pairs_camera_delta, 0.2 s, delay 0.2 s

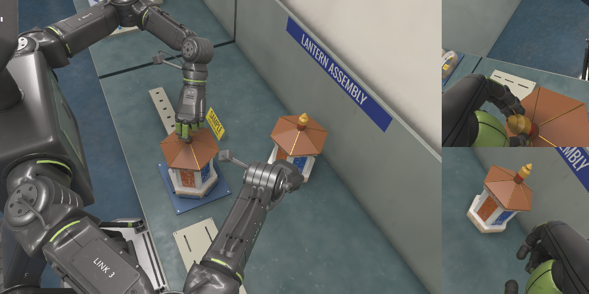R 130 107 825, 0 61 80, 60 -64 49, 17, tips 17 24 106, 17 69 108, 6 43 74, -10 40 66, -21 39 59. L -94 -44 939, 0 61 79, 19 -78 60, 21, tips 14 -29 124, 23 -65 125, 6 -65 126, -10 -42 57, -22 -41 51. Base. Camera 1731, 0 -61 -80

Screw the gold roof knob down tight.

R: position x=+0 y=+0 z=+0 grip=+1 thumb thumb_x=-1 thumb_y=-1 thumb_z=+0 index index_x=+0 index_y=+0 index_z=+0 middle middle_x=+0 middle_y=+0 middle_z=+0 ring ring_x=+0 ring_y=+0 ring_z=+0 little little_x=+0 little_y=+0 little_z=+0 | L: position x=-1 y=+0 z=+1 rotation rx=+0.7 ry=-7.6 rz=-10.4 grip=+10 thumb thumb_x=+0 thumb_y=+6 thumb_z=+0 index index_x=+0 index_y=-5 index_z=+1 middle middle_x=+0 middle_y=-6 middle_z=+0 ring ring_x=+0 ring_y=-2 ring_z=-1 little little_x=+0 little_y=+0 little_z=-1 | base forward=+0 left=+0 turn_left=+0.0
